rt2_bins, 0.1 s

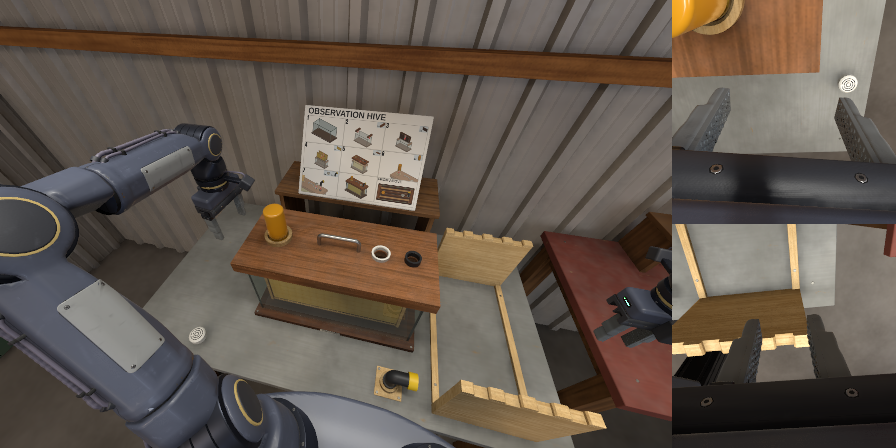R 361 -449 402, 0 0 -100, -1 -100 0, 36. L 452 396 424, 1 1 -100, -99 13 -1, 84. Base. Camera 51 19 891, 69 16 -70, 23 -97 0

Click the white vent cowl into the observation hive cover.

0 128 128 128 128 128 128 172 118 138 116 128 130 123 60 128 128 128
